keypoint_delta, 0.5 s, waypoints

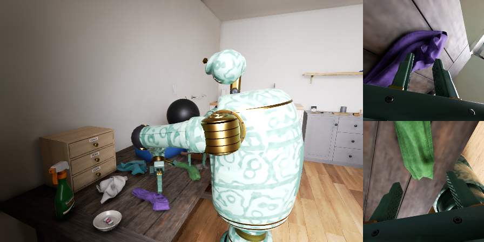R 86 450 1051, 2 100 0, 99 -2 16, 70. L -99 491 840, 10 75 -66, 13 -67 -73, 31. Base. Camera 539, 0 19 98, 100 0 0

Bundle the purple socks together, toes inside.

R500500500 L486457499507538532482527556 B500500500
